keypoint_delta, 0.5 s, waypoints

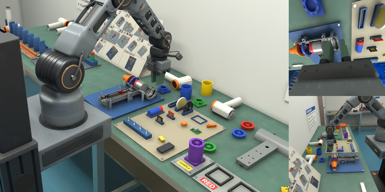R 83 693 1418, 0 100 0, 63 0 -77, 20. Base. Camera 787, 2 48 88, 100 -4 0

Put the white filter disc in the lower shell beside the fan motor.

R598511425500499500500499500
